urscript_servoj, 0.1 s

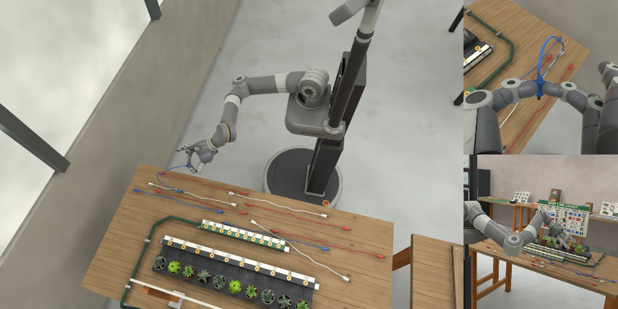R joints 13 112 100 116 61 -104 1, 590 437 266, 67 38 -64, 53 -84 5, 5, tips 0 -16 158, 30 95 176, 0 12 160, -30 95 177. Torso joints 901. Base. Camera 109 1033 1547, 19 -47 -86, -97 -23 -9
servoj([0.2352, 1.9511, 1.7513, 2.0283, 1.0650, -1.8155, 0.0177])
rq_move(246)
set_thumb([0.000, -0.016, 0.158])
set_index([0.030, 0.095, 0.176])
set_middle([0.000, 0.012, 0.160])
set_ring([-0.030, 0.095, 0.177])
set_torso([0.901])
set_base([0.000, 0.000, 0.0000])

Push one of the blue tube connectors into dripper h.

servoj([0.0933, 1.9542, 1.6134, 1.9760, 0.8619, -1.8902, 0.2391])
rq_move(255)
set_thumb([0.000, 0.000, 0.148])
set_middle([0.000, -0.013, 0.142])
set_ring([-0.030, 0.095, 0.176])
set_base([0.000, 0.000, -0.0004])
